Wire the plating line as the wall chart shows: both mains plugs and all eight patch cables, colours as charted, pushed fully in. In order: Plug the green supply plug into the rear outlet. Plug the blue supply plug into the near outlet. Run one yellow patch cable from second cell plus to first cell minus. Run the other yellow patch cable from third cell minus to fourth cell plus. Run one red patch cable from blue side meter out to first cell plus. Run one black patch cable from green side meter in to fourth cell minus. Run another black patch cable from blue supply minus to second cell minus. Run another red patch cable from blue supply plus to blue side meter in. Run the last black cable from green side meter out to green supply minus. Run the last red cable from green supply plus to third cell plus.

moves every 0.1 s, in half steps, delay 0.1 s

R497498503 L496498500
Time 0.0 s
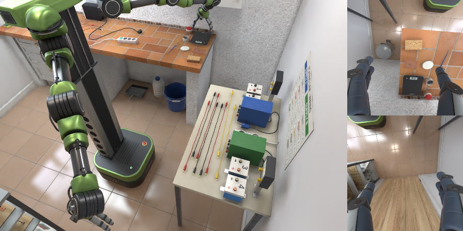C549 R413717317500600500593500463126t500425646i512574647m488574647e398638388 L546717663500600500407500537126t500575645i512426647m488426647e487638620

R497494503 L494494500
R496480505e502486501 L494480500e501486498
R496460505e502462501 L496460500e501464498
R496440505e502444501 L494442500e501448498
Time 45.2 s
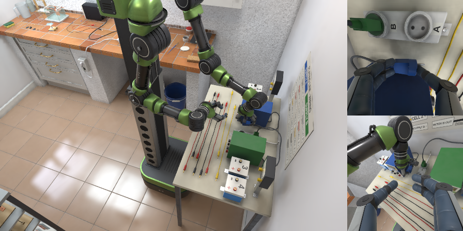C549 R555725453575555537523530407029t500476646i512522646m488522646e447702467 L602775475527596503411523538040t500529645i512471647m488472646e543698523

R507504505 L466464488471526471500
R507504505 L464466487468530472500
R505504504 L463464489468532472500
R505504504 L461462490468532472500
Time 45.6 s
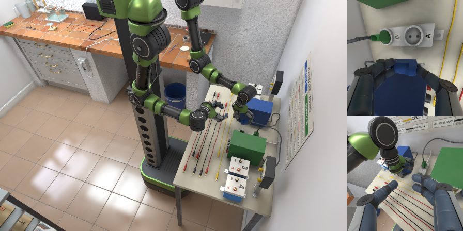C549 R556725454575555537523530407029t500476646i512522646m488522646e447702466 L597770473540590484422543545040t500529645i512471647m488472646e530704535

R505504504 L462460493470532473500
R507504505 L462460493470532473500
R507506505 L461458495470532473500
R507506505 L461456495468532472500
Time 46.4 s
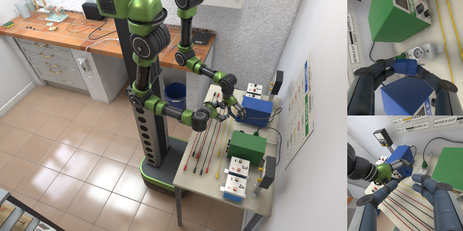C549 R558727455575555537523530407029t500476646i512522646m488522646e448703464 L586756469550563441456577546040t500529645i512471647m488472646e509707557

R505504504 L457450495469532470500
R507504505 L455450494469532470500
R507506505 L455450494471532471500
R508506506 L457452495473528472500
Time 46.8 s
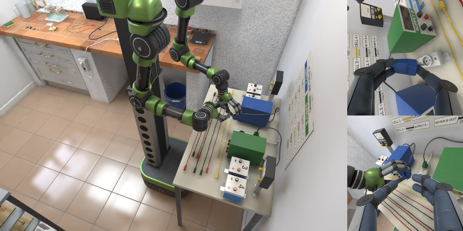C549 R560728456575555536523530407029t500476646i512522646m488522646e448703463 L578747468546542422479591537040t500529645i512471647m488472646e498704569

R510510506 L467462497479522478500
R516512509 L475472498485516483500
R518514509 L485484500491510490500
R518514509 L491492501
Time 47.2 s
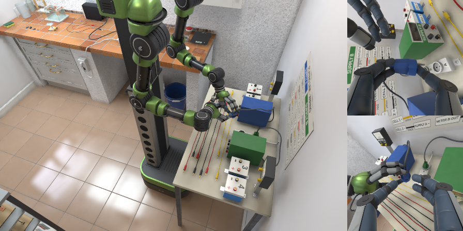C549 R562730457575555536523530407029t500476646i512522646m488522646e448703462 L574742467542531414491595530040t500529645i512471647m488472646e494703573

R512510507
R508506506
hold
hold
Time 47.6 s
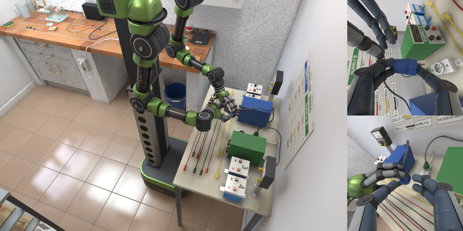C549 R564731458575555537523530407029t500476646i512522646m488522646e449704460 L573741467541529413493596529040t500529645i512471647m488472646e493702573

hold
hold
hold
R498500499 L498500499
R499500497 L499500497t500480494i500519494
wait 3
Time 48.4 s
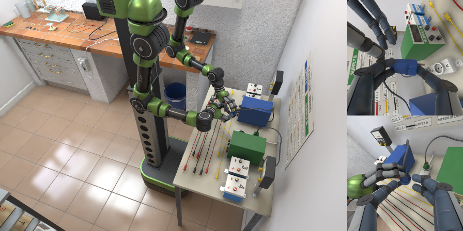C549 R564732458575555536523530407029t500476646i512522646m488522646e450704460 L573742467541529413493596529040t500529645i512472647m488472646e494702573

R503502503499498502500 Lt500476492i500522493m500520494
R508506506 Lt500473491i500524492m500522493
R519514512497498501500 Lm500523493
R528520516497498501500 Lt500473490
R532524517497496501500
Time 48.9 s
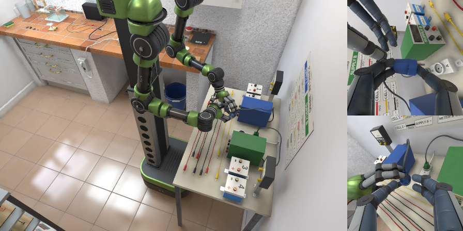C549 R565733458574556537524529407029t500476646i512522646m488522646e451704459 L573742467541529413493596529040t500529645i512472647m488472646e494702573

R532524517
R528520516499498502500
R523518514
R517512511
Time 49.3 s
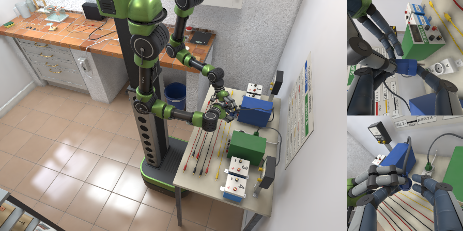C549 R571736461573557537525528407029t500476646i512522646m488522646e454705456 L573742467541529413493596529040t500529645i512472647m488472646e494702573

R510508506
R505504504
R501502503
hold
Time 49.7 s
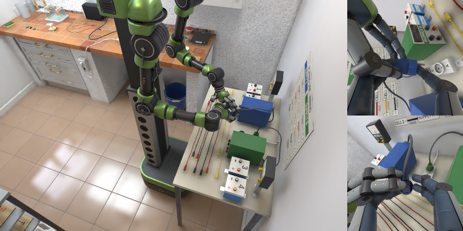C549 R573738462573558537525529408029t500476646i512522646m488522646e456706455 L573742467541529413493596529040t500529645i512472647m488472646e494702573

Rt500504500i500496500m500497500
Rt500505500m500496500
Rt500505500i500496500
Rt500505500i500495500m500496500
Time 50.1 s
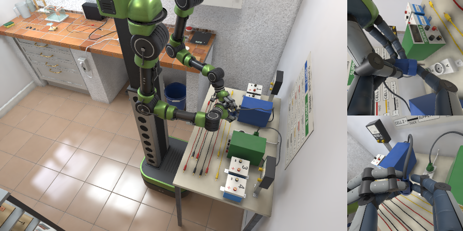C549 R573738463573557537525529407022t500480646i512519646m488519646e456706455 L573742467541529413493596529040t500529645i512472647m488472646e494702573

Rt500505500m500496500
Rt500505500i500496500
Rt500505500i500495500m500496500
Rt500505500i500501500m500496500
Rt500505498i500497499m500498499
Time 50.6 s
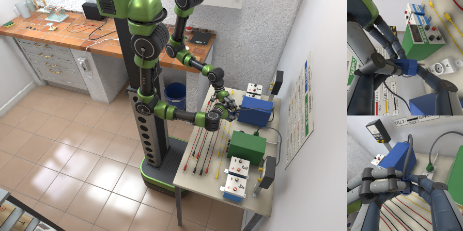C549 R573738463573558537525529407014t500485646i512516647m488516646e456706455 L573742467541529413493596529040t500529645i512472647m488472646e494702573

Rt500515493i500488495m500490496
Rt500524486i500480491m500482492
Rt500526485i500477490m500479491
Rm500479491 Lt500479494i500519494m500518495
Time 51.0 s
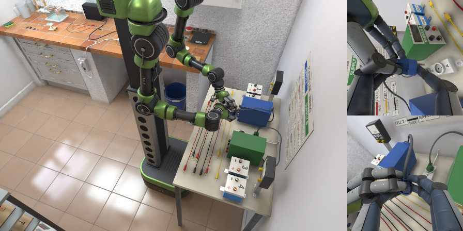C549 R573739463573558537525529407010t500488645i512515646m488515646e456706455 L573742467541529413493596529040t500528645i512472647m488472646e494702573

Lt500493499i500507499m500506499
Lt500501500i500499500m500499500
L497500501t500502500i500498500m500498500
Lt500503500i500497500m500497500
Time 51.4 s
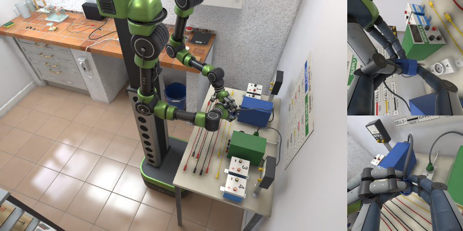C549 R573739463573558537525529407009t500488644i512515646m488515646e456706455 L573742467541529413493595529044t500531645i512470647m488470647e494702573

Lt500504500i500496500m500496500
Lt500505500i500495500m500495500
Lt500506501i500497500
Lt500506501m500498500
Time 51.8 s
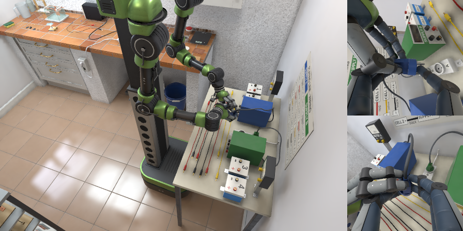C549 R573739463573558537525529407009t500488644i512515646m488515646e456706455 L573742467541529413493596529051t500534645i512466647m488466647e494702573

hold
L499498502t500508500i500496500m500496500
L501496509t500509500i500495500m500495500
L502492520t500509500m500495500
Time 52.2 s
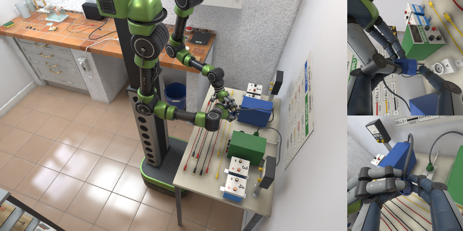C549 R573739463573558537525529407009t500488644i512515646m488515646e456706455 L573742467541529413493596529059t500540646i512464647m488464647e494702573

L505486541
R497500501498502499500 L508480559t500501500
R499502502495508502500 L512478565t500496500
R501508503490514504500t500523487i500477489m500478490 L514476560498498499500t500495500
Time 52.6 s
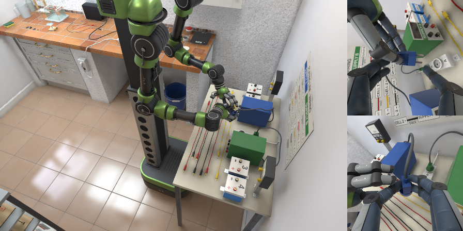C549 R573739463573558537524528407009t500488644i512515647m488515646e456706455 L574740473541529413493595529069t500546646i512461647m488460647e490701574

R502512505482524508500 L513478547
R504516506477532510500 L513478536499496497500
R507514505475538509500 L511484526
R510514506475540509500 L506488522t500499500
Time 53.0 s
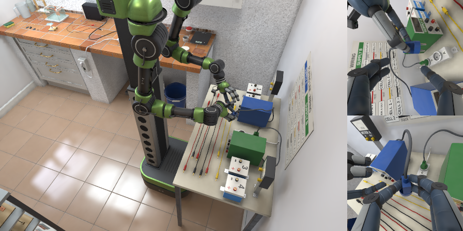C549 R575742463574565518508518402009t500488644i512515646m488515646e451705454 L577736481542528414493596528064t500542646i512461647m488460647e483700572

R515516506474542506500 L503494519500498500500
R519516506475542503500 L501498518502498501500
R524522505477544499500 L501500518
R530528501476544495500 L501502518
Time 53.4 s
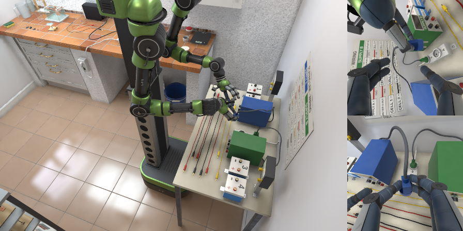C549 R577744463573569495488506401009t500488644i512515646m488515646e448704450 L578735484543529414493596528064t500541646i512461647m488460647e481699571

R540540497477544493500 L499502517
R549552490477540488500 L498502516
R557562487482534486500 L495500511500502500500
R559566488484526487500 L494500504500504500500
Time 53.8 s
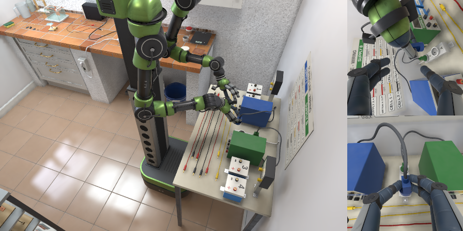C549 R585752461571563467463493407009t500488644i512515646m488515646e455706446 L578736487543529414493595529064t500541646i512461647m488460647e479699570

R547558491489518489500 L492498499
R530544495 L493500497499504502500
R514528497
hold
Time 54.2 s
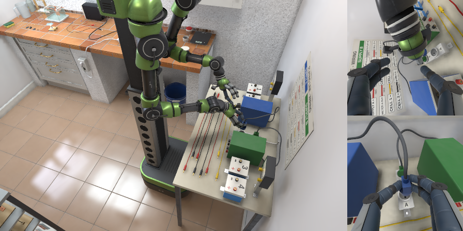C549 R591760460571558459455491411009t500488644i512515646m488515646e462707447 L577736486541529413493595529064t500541646i512461647m488460647e479699569

R500506500
R498502499 L497498501
hold
hold
Rt500523489i500477489
